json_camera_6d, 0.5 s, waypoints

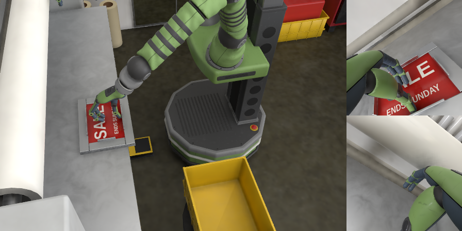R -371 -453 1374, 1 65 76, -98 16 -13, 118, tips 15 -28 141, 23 110 144, 6 110 144. L -222 1 1275, -3 65 76, 98 -14 15, 44, tips 16 -16 147, 22 -73 142, 6 -77 143. Camera 1930, -1 -65 -76
{"right": {"position": [-0.371, -0.453, 1.374], "rotation": [0.207, 0.745, -0.634, -0.978, 0.162, -0.128], "gripper": 0.118, "thumb": [0.015, -0.028, 0.141], "index": [0.023, 0.110, 0.144], "middle": [0.006, 0.110, 0.144]}, "left": {"position": [-0.222, 0.001, 1.275], "rotation": [-0.207, -0.745, 0.634, 0.978, -0.140, 0.155], "gripper": 0.044, "thumb": [0.016, -0.016, 0.147], "index": [0.022, -0.073, 0.142], "middle": [0.006, -0.077, 0.143]}}

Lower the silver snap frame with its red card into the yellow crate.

{"right": {"position": [-0.371, -0.453, 1.374], "rotation": [0.207, 0.744, -0.635, -0.978, 0.161, -0.130], "gripper": 0.118, "thumb": [0.015, -0.028, 0.141], "index": [0.023, 0.110, 0.144], "middle": [0.006, 0.110, 0.144]}, "left": {"position": [-0.196, -0.016, 1.264], "rotation": [-0.263, -0.759, 0.596, 0.964, -0.182, 0.194], "gripper": 0.067, "thumb": [0.015, 0.005, 0.144], "index": [0.023, -0.079, 0.143], "middle": [0.006, -0.079, 0.144]}}
